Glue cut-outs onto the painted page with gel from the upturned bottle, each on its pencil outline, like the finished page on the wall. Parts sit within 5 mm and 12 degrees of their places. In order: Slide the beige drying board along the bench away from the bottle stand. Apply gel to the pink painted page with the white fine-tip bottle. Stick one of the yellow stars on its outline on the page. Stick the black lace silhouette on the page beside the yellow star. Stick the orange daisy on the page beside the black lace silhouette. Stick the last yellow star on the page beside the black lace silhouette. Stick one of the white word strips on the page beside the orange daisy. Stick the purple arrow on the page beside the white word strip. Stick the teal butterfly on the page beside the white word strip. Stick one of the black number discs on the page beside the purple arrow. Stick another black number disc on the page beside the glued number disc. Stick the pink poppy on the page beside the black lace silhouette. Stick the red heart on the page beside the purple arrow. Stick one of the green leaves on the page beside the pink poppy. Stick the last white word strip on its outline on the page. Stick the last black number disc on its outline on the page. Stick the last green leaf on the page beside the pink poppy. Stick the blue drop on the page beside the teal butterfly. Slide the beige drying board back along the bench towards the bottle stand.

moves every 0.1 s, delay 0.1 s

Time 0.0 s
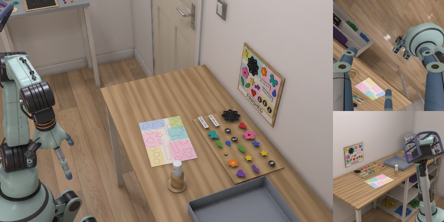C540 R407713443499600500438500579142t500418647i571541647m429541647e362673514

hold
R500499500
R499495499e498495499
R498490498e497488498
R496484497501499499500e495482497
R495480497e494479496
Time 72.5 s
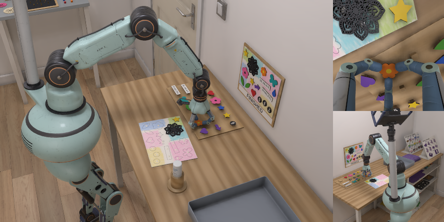C540 R531785562500600500565500576030t500478633i520512634m480512633e474657561

Rt500500497i497497496m503498496
Rt500500496i497497495m504497495
Ri497498497m504498497
Rm503499498
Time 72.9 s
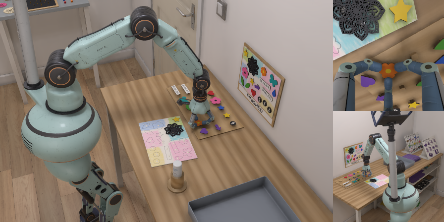C540 R531786562500600500565500576030t500476632i520511632m480511632e474657561

hold
hold
R500495500
R499488498
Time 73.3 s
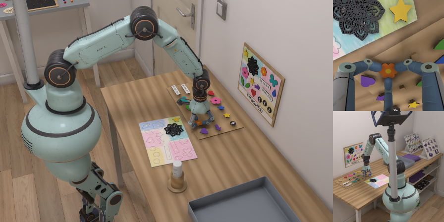C540 R531785562500600500565500576031t500476632i520511632m480511632e474657561

R493480490500501500500
R486478480500502500500
R478484468500504500500
R472494458500505500500
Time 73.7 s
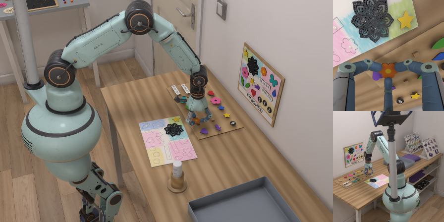C540 R525777554500600500567499574031t500476632i520511632m480511632e469648556

R471504456499505500500
R473511460499505501500
R480517473
R489519485500501500500
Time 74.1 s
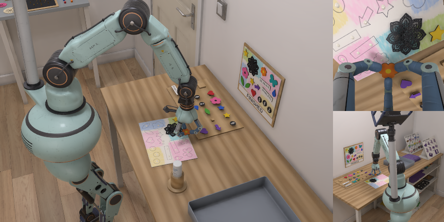C540 R513781538500600500572500570031t500476632i520511632m480511632e467645548

R495513493
R499504498
hold
hold
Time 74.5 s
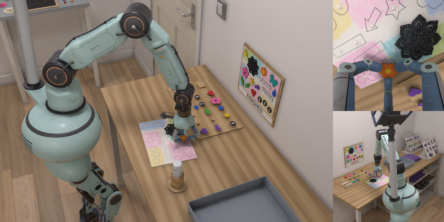C540 R512784537500600500572500570031t500476632i520511632m480511632e468647546

R501504500
R501509500
R501509501
R500506501i498499499m502499499
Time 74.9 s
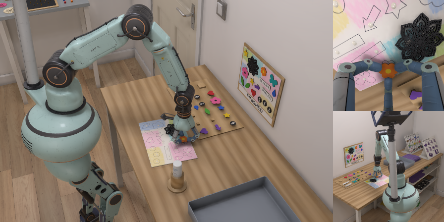C540 R512787537500600500572500570031t500476632i520511632m480511632e469649546

Rt500501500i499500500m501500500
Rt500499500i501501500m499501500
Rt500497500i502501500m498501500
hold
